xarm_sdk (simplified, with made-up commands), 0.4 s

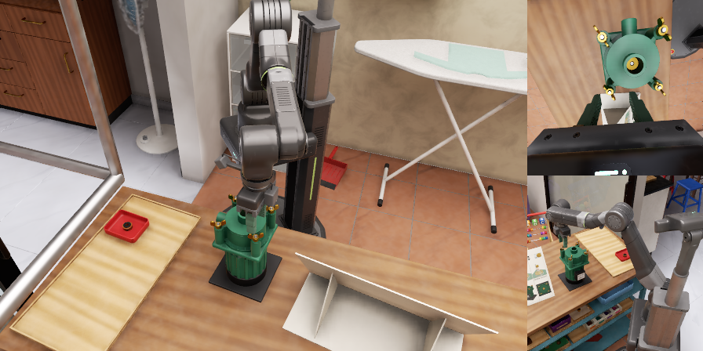R 296 575 277, 0 0 -100, -72 -69 0, 47. Base. Camera 552 1203 1037, -29 -68 -67, -92 38 2
arm.set_servo_cartesian([296.0, 575.0, 276.9, 180.0, 0.0, -46.1])
arm.set_gripper_position(360)
base.move(0.0, 0.0, 0.0)

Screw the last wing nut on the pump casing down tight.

arm.set_servo_cartesian([258.1, 508.0, 323.8, 180.1, 0.0, -33.8])
arm.set_gripper_position(627)
base.move(0.0, -0.1, 0.0)
